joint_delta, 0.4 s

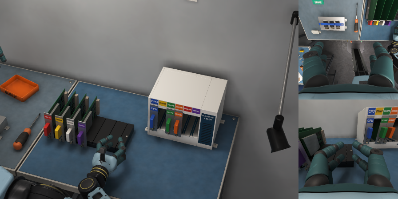R joints 19 51 -58 107 121 51 20, 573 -227 958, 100 0 0, 0 -100 -1, 19, tips 18 -17 131, 19 17 131, -19 17 131, -19 -17 131. L joints 140 25 -127 67 -46 100 -59, 517 196 1267, 0 0 -100, 0 -100 0, 112, tips 19 66 131, 19 -66 131, -19 -66 131, -19 66 131. Torso joints 743. Base. Camera -525 -669 2197, 72 21 -66, 30 -95 2

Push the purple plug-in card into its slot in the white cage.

R473376434525454609414501t500499500i500500500m500501501r500500500 L500501500501500498500500 T501 B500500500
